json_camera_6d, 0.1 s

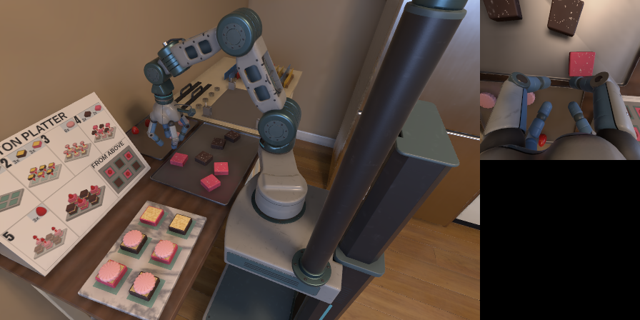R -258 -77 956, -5 75 66, -87 29 -39, 54, tips 0 -36 158, 36 0 157, 0 36 157, -36 0 157. Base. Camera 645, 5 -75 -66
{"arm": {"position": [-0.258, -0.077, 0.956], "rotation": [0.483, 0.592, -0.646, -0.875, 0.287, -0.391], "gripper": 0.054, "thumb": [0.000, -0.036, 0.158], "index": [0.036, 0.000, 0.157], "middle": [0.000, 0.036, 0.157], "ring": [-0.036, 0.000, 0.157]}, "base": [0.000, 0.000, 0.000]}

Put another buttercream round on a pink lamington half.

{"arm": {"position": [-0.266, -0.109, 1.000], "rotation": [0.431, 0.610, -0.665, -0.901, 0.249, -0.355], "gripper": 0.054, "thumb": [0.000, -0.036, 0.158], "index": [0.037, 0.000, 0.157], "middle": [0.000, 0.037, 0.157], "ring": [-0.037, 0.000, 0.158]}, "base": [0.000, 0.000, 0.000]}
